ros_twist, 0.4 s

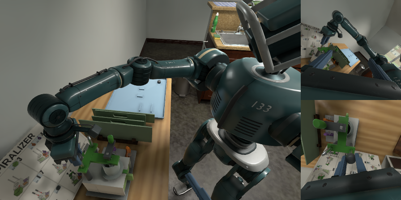R 625 -123 261, 0 0 -100, 22 98 0, 26. L 483 135 423, -7 -99 -10, -91 2 41, 110. Base. Camera 537 190 715, -35 -66 -66, -89 46 1

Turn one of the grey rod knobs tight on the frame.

right_twist: {linear: {x: 0.001, y: 0.001, z: -0.001}, angular: {x: 0.01, y: 0.04, z: -2.22}}
right_gripper: {position: 0.016}
left_twist: {linear: {x: 0.000, y: 0.000, z: 0.000}, angular: {x: 0.00, y: 0.00, z: 0.00}}
left_gripper: {position: 0.110}
cmd_vel: {linear: {x: 0.000, y: 0.000}, angular: {z: 0.000}}
